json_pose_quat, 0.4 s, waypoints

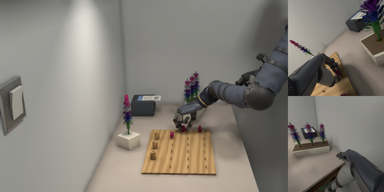R 335 -147 104, 34 37 -86, 78 -63 3, 96, tips 15 -12 123, 21 106 124, 4 106 125, -13 107 122, -28 104 102. L 534 160 29, 16 4 -99, -97 -20 -16, 13, tips 15 -33 125, 24 -61 125, 6 -61 125, -10 -40 66, -21 -39 59. Camera 115 1602 652, 36 -88 -30, -93 -37 -5
{"right": {"position": [0.335, -0.147, 0.104], "rotation": [0.100, -0.870, -0.418, -0.241], "gripper": 0.096, "thumb": [0.015, -0.012, 0.123], "index": [0.021, 0.106, 0.124], "middle": [0.004, 0.106, 0.125], "ring": [-0.013, 0.107, 0.122], "little": [-0.028, 0.104, 0.102]}, "left": {"position": [0.534, 0.160, 0.029], "rotation": [0.064, -0.772, 0.630, -0.050], "gripper": 0.013, "thumb": [0.015, -0.033, 0.125], "index": [0.024, -0.061, 0.125], "middle": [0.006, -0.061, 0.125], "ring": [-0.010, -0.040, 0.066], "little": [-0.021, -0.039, 0.059]}}

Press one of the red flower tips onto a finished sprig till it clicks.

{"right": {"rotation": [0.099, -0.871, -0.417, -0.241]}, "left": {"gripper": 0.000, "thumb": [0.015, -0.037, 0.125], "index": [0.023, -0.058, 0.126], "middle": [0.006, -0.057, 0.125], "ring": [-0.011, -0.040, 0.066]}}
